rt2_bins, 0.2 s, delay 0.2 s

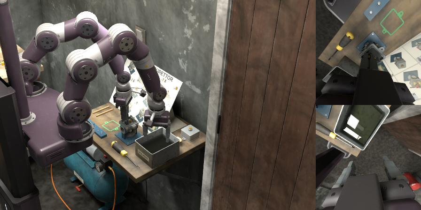R 372 -271 184, 1 0 -100, 70 -71 0, 79. L 405 1 127, 0 0 -100, 81 58 0, 6. Base. Camera -500 -1341 1255, 53 64 -55, 77 -63 0

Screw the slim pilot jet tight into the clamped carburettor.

0 128 128 128 128 128 128 39 127 128 126 128 128 128 254 128 128 128
